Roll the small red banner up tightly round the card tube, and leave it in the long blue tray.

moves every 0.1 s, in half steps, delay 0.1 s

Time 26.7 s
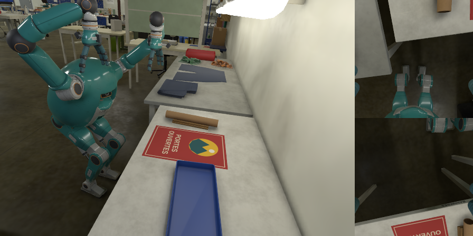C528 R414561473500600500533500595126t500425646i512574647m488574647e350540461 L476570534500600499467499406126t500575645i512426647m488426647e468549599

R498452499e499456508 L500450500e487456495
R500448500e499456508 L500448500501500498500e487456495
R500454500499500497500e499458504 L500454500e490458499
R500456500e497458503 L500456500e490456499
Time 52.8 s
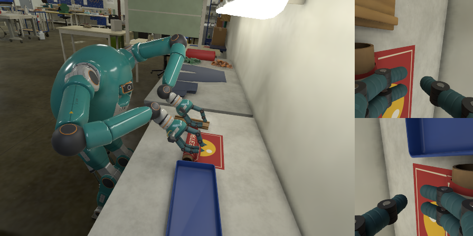C528 R531620416583554486446584509015t500484645i512515646m488515647e430590371 L542619468583554486554416491014t500516646i512484647m488485647e505540532

hold
R500504500i500501501 L500504500i500499500m500499500
hold
R504504499i500502501 L504504499m500498500
R511504498m500502500 L511504498i500498500
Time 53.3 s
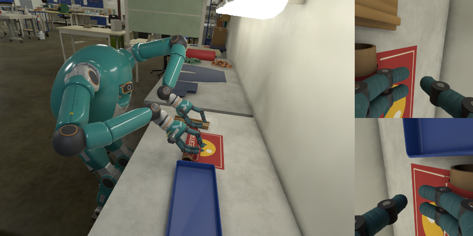C528 R531620416583555486446584509013t500484645i512514646m488514646e430590372 L542620467583555486554416491012t500516646i512486646m488487646e505541532

R525506496 L523506495
R538508494i500503501 L538508494i500497500m500497501e501508496
R547510493m500503501 L547510493e503512497
R549510492 L549510492m500497501
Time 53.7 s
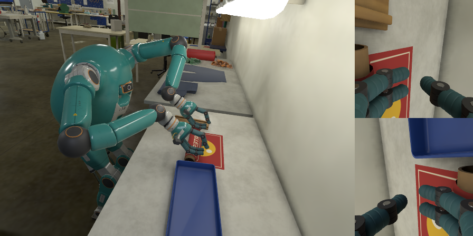C528 R537621415583555486446584509013t500484645i512514647m488514646e433592373 L548621467583555486554416491013t500516646i512486646m488486646e506541532

R545510492 L543510492i500496501m500497501
R534510495 L534510493
R520504496 L518504496
R505494498i500502500m500503500 L504492499
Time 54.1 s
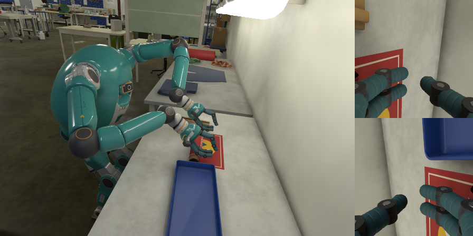C528 R545621413582555486446584509014t500484645i512515647m488515647e438594376 L556621465582555486554417491014t500516646i512485646m488484647e507544533

R487484502 L487482502m500499500
R466480505m500501500 L466480505m500500499
R455488508i500499500m500499500e474480485 L455488508i500501500m500501500e491478497
R459498507m500498500 L459498507i500502500m500501500
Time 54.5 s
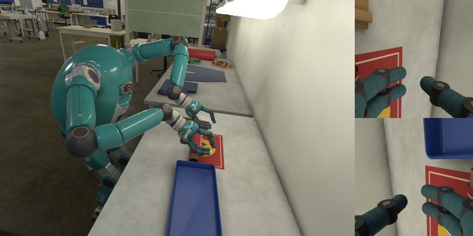C528 R541618414583555486446584509016t500484645i512517647m488517647e437593374 L551618466582555486554416491016t500516646i512483647m488484647e507542533

R473506504 L473506505m500501500
R489512501 L489512502
R504512501 L502514501
R516508497 L516508497
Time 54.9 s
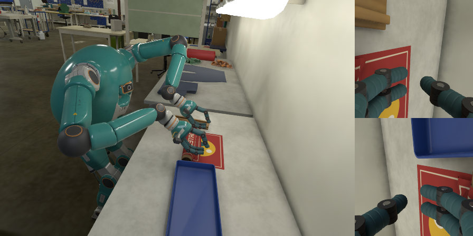C528 R536620415583555486446584509015t500484645i512516647m488515647e433591373 L546620467583555486554416491015t500516646i512485647m488484647e506541532

R529504495 L532504494
R547506493 L548504491
R560506491 L558508490e504514499
R561506489 L561508489
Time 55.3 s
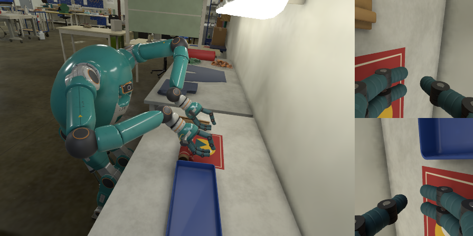C528 R546621413583555486446584509015t500484645i512516647m488515647e439595376 L556621465583555486554416491014t500516646i512485647m488484647e507544532

R552506490 L553504489
R540504495 L539504492
R522498497e514496507 L522498497
R505486498 L504486499
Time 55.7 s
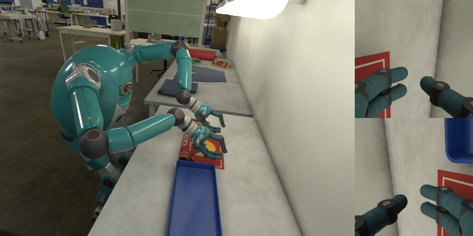C528 R555622412582555486446584510015t500484645i512516647m488515647e444597378 L565622464582555486554416491014t500516646i512485647m488484647e508547532

R487480502 L487480502
R464484507 L464482507
R453488507 L455486508
R459496507 L459498507
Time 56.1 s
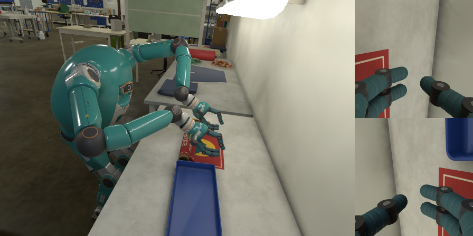C528 R549618413583554486446584509015t500484645i512516647m488515647e441593376 L559618465583555486554416491014t500516646i512485647m488484647e507543534

R473508504 L473506505e496494494
R489512501 L489512502e497502490
R498512499 L498514499
hold
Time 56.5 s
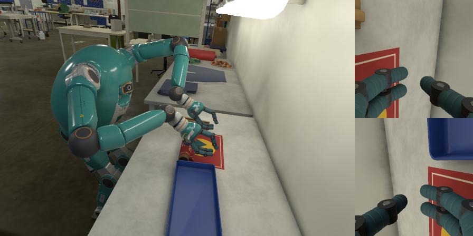C528 R545620413583554486446584509015t500484645i512516647m488515647e439594375 L555620465583555486554416491014t500516646i512485647m488484647e507543533

hold
hold
R480488504 L478488503
R455478508500498500500 L455476508500498500500
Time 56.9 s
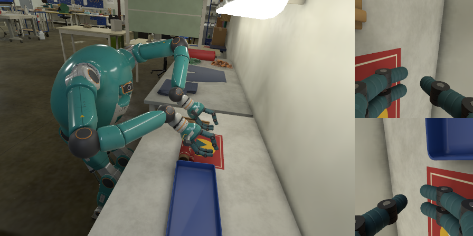C528 R544619414583555486446584509015t500484645i512516647m488515647e438593375 L554619465582555486554416491014t500516646i512485647m488484647e506542533

R431480510e457466479 L432478513e487470495
R421492513e452466479 L421492515e485476488
R435502511e459478484 L434502513e489488488
R455510508e472490490 L455510508e496498486
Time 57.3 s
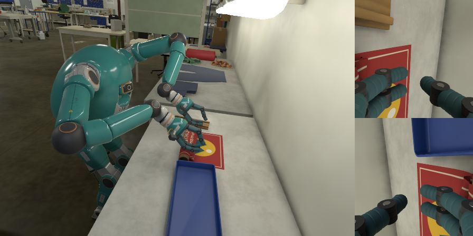C528 R528617416583554486446584509015t500484645i512516647m488515647e428587371 L539617468583554486554416491014t500516646i512485647m488484647e504537531

R477516505e484500497 L477518505
R493522502 L493522502
L500516500
R500506500
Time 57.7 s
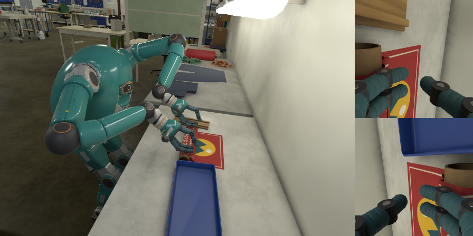C528 R525620417583554486446584509013t500484645i512514647m488514646e426588370 L536620469583554486554416491012t500516646i512487646m488486646e504539530

Ri500501500
Ri500502500 Li500497501
Rm500503501 Lm500497501
R505504498 L503504499i500496501
R514504496i500504501m500504501 L513506498m500496501
R527506495 L527506495i500495501
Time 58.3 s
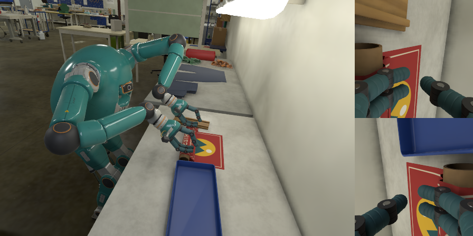C528 R525620417583555487446584509012t500484645i512513646m488513646e426588370 L536620469583555487554416491012t500516646i512487646m488487646e504539530

R545508492i500504501m500504501 L545510492m500495501
R558512490i500505501m500505501 L557512488i500495501
R563512490 L561512487i500495501e506516500
R558512490 L558512490i500495501
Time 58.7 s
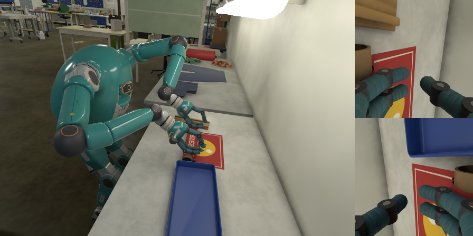C528 R534621415583554486446584509013t500484645i512514646m488514647e431592372 L544620467583555487554416492013t500516646i512486646m488486646e506541532

R543512492i500504501 L543512492m500496501
R529510495 L529508495
R514510496 L513494498
Rm500502500 L496482501m500499500
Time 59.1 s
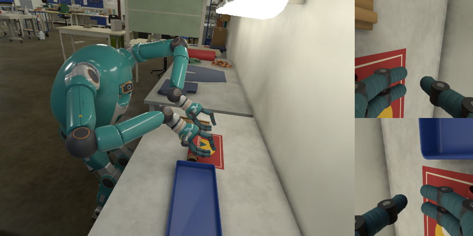C528 R544621414582555486446584509015t500484645i512516647m488516647e437594375 L554621466582555487555417491015t500516646i512484647m488483647e507544532

Ri500502500 L469478504i500499500
Rm500501500 L455484508i500502500m500502500e490476499
Re501500498 L461496508i500503499m500503499e492484493
L473506504
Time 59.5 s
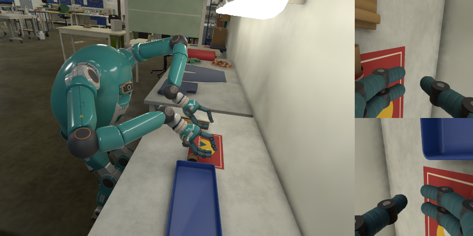C528 R544622414582555487446584509015t500484645i512516647m488516647e438594375 L547618467583555486554416491016t500516646i512483647m488483647e505539532

Ri500501500 L489512501
R500504500i500501500m500501500 L498516499i500501500
R498494499 L500510500
R491482501
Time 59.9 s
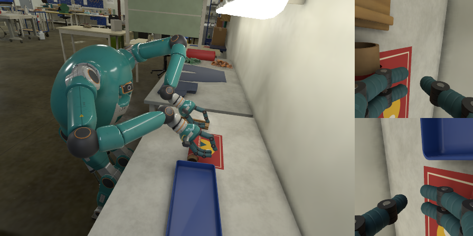C528 R544621414582555486446583509015t500484645i512516647m488516647e438593375 L545620467583554487554416492012t500516646i512487646m488487646e505540531

R473480505m500499500 Lm500498501
R458486507i500499500 Li500497501m500497501
R460496505 Li500496501
R473506504 Lm500496502
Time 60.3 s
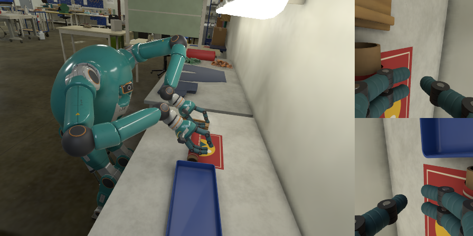C528 R538618415583555486446584509016t500484645i512517647m488516647e435591373 L545620467583554487554416491012t500516646i512487646m488487646e505540531

R489514502i500499500 Li500496502
R498516499 Li500495502
Lm500496501
hold
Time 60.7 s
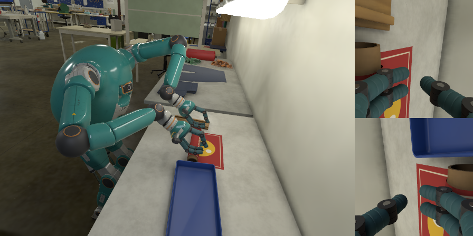C528 R535620415583554486446584509013t500484645i512514646m488514647e432591372 L545619467583554487554416491013t500516646i512486647m488486647e505540532

Lm500496500
hold
R504506499i500503501m500503501 L503506499i500495501
R516506497 L514506496
R529506495 L527508495
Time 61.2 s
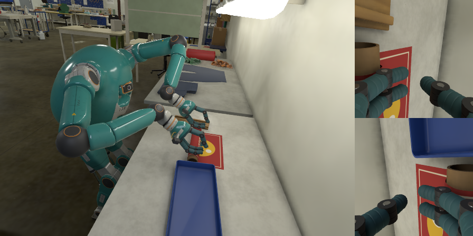C528 R536620415583554486446584509013t500484645i512513646m488513646e433592373 L546619467583554487554416491014t500516646i512485647m488485646e505541532

R545510492i500504501m500503501e528510512 L543512492m500496501
R558512490m500504500e535512516 L556512490i500496500
R563514490e538516519 L561514487
R558514490e536514519 L557512488
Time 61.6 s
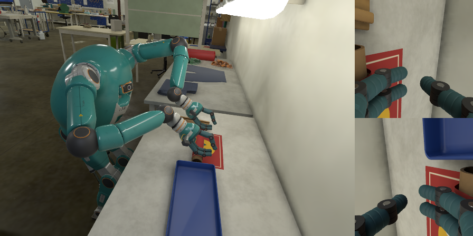C528 R546621413583554486446584509014t500484645i512515647m488514646e438593375 L555620465583555487554416491015t500516646i512484647m488484647e506543532

R543512492i500503500m500503501 L543510492
R529512495 L527506495i500498500
R514508496 L512494496m500499500
Ri500502500 L494484500i500499500
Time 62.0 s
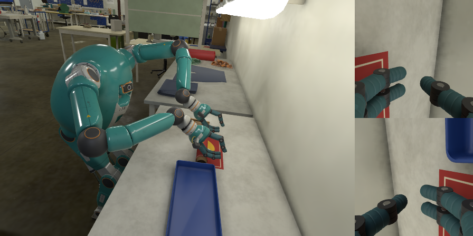C528 R554622412582555487446584509015t500484645i512516647m488516647e444595378 L563621464582555487554417491016t500516646i512483647m488482647e507546532

L471478505i500501500m500502500
R500506500 L455484508i500502500e490472499
Rm500501500 L459496507i500503500m500503500
Ri500499500 L471506505
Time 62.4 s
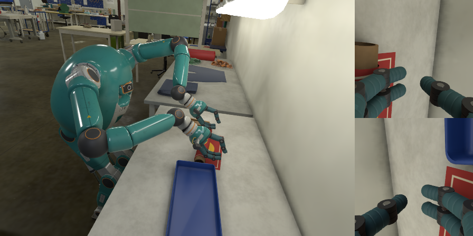C528 R554622412583555486446584509016t500484645i512517647m488516647e444595378 L556618465583555486554416491016t500516646i512483647m488484647e506542533

Rm500500499 L487512502
R500498500i500498500 L497514501
R498488499m500499500 L502510501
R489478501
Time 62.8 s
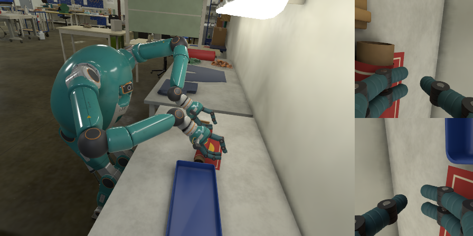C528 R554622412583555487446584509015t500484645i512516647m488516646e444596378 L554620465583554487554416491013t500516646i512485647m488486647e506542532

R468478506 Lm500498500
R452486509m500499500 L500502500
R458496507 Li500499500m500497500
R472506503 Lm500497500
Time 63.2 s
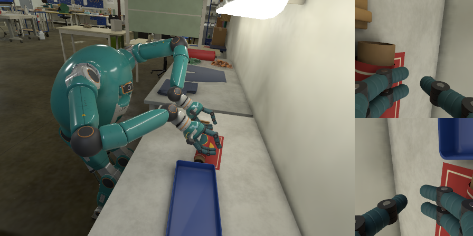C528 R545618413583554486446584509015t500484645i512515647m488515647e439593375 L554620465583555487554416491013t500516646i512486647m488487646e506542532

R489512502 Lm500497500
R497514501
R500510500 Lm500496501
hold
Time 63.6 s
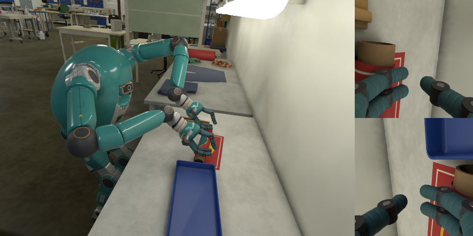C528 R544620414583554486446584509014t500484645i512515647m488515646e438593375 L554620465583555487554416491013t500516646i512485647m488486646e506542532

hold
R500494500500502500500 L503494499500502500500
R498486499500506500500 L507486498500506500500m500496501
R492486499500512500500e509496503 L514488496501512498500
R487494502500516500500e513504506 L517494493500516500500m500501500
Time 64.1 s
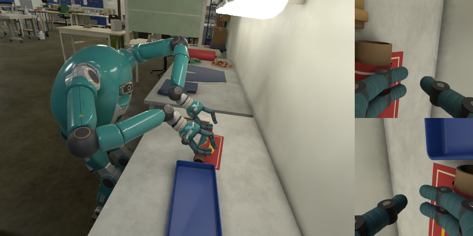C528 R543618413582555484446584511014t500484645i512515647m488514646e439593375 L555618465582555484554416490015t500516646i512485647m488483647e507541534

R491502501500512500500e510510508 L512504496500514500500m500502500
R498510499500506500500e505508504 L507508498
R500512500 L501510498
R500512500 L499514497m500501500
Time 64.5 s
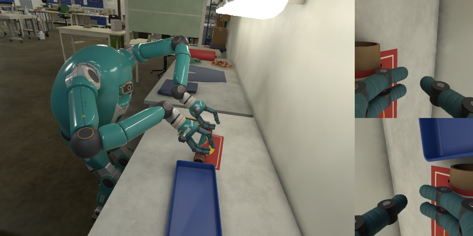C528 R542619413581555478447584515014t500484645i512515647m488515646e440595376 L557619464581554478552416485014t500516646i512485647m488484647e508542536

R500508500
hold
hold
R500504500
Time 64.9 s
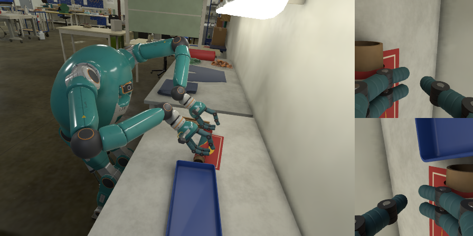C528 R542620413581554478448584515013t500484645i512513646m488513646e440595376 L557620464581554478552416485012t500516646i512487646m488487646e508543536

R503504499m500503501 L504504499i500497501m500497501
R512504496i500503501 L514504496
R526506492 L526504492i500496501
R544508488i500503501m500503501 L544506488e501512492
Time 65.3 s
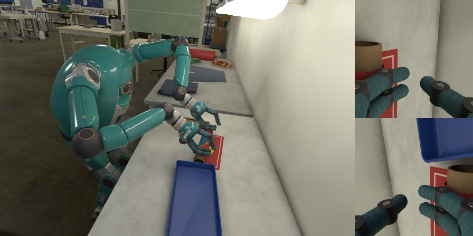C528 R544620413581555478448584515013t500484645i512514647m488514646e441596377 L560620463581554478552416485013t500516646i512486646m488486647e508544536

R558510484i500503501m500504501 L556510484m500497501
R563510482i500504500 L563510482m500497500
R558512484 L557512482i500497501
R544510488 L543510487
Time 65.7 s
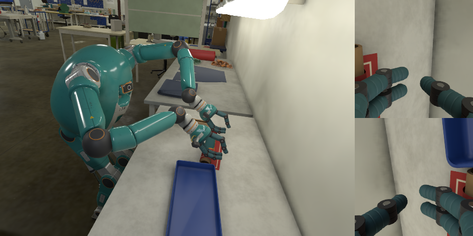C528 R557621409581555478447584515015t500484645i512515646m488516647e448597381 L573621460581555478553416485014t500516646i512485647m488485647e509549533

R528506493 L527506490
R511496498m500501500 L510496495
R493486502 L493486502i500498500e495480502
R470480509m500500499 L470482509
